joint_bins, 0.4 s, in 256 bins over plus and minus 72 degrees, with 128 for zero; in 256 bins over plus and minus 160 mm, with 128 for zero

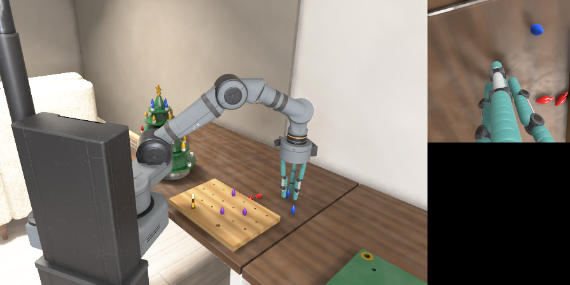R joints 2 59 46 71 -21 75 6, 437 -404 27, 0 0 -100, -100 -3 0, 29. Torso joints 661. Base. Camera -592 -503 664, 85 32 -41, 36 -93 1

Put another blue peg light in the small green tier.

128 128 128 128 128 128 127 28 128 128 128 128
